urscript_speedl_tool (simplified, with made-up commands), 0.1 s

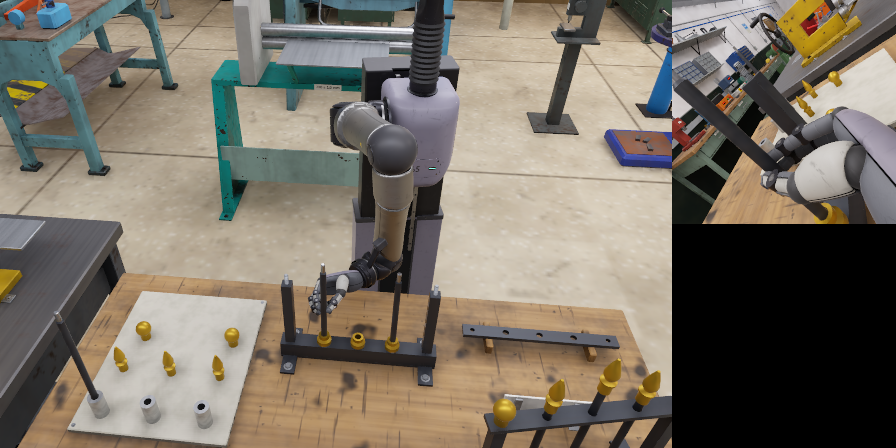R -20 781 736, -21 0 -98, -97 9 20, 7, tips 10 32 105, 18 52 106, 3 53 106, -8 34 55. Base. Camera 906, 0 61 79, 100 0 0

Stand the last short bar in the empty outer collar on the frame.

speedl(in_tool([-0.009, 0.000, 0.001, 0.00, 0.00, 0.00]), a=5)
rq_move(255)
set_thumb([0.000, 0.000, 0.000])
set_index([0.000, 0.000, 0.000])
set_middle([0.000, 0.000, 0.000])
set_ring([0.000, 0.000, 0.000])
set_base([0.000, 0.000, 0.00])
